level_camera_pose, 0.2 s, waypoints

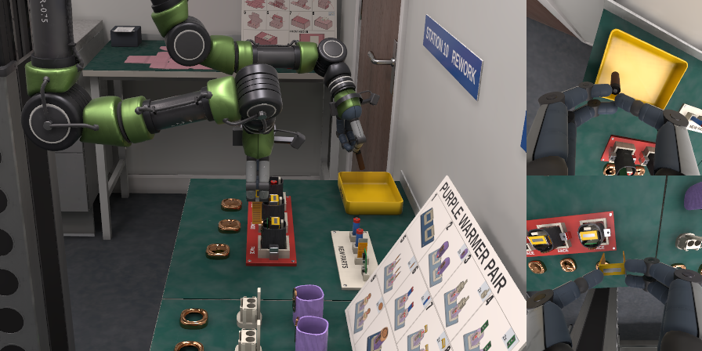R -4 551 1223, 0 100 3, 0 3 -100, 26, tips 0 -22 130, 12 21 131, -12 21 131. L 228 608 1607, 20 98 -8, 27 -13 -96, 0, tips 0 9 129, 12 -11 131, -12 -2 128. Base. Camera 706, 1 39 92, 100 -1 0
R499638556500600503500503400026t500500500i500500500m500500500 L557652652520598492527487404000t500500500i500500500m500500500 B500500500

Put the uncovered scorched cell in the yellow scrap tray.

R499638556500600504500504400011t500524483i500481489m500481490 L560654653522597494528487405000t500494496i500509495
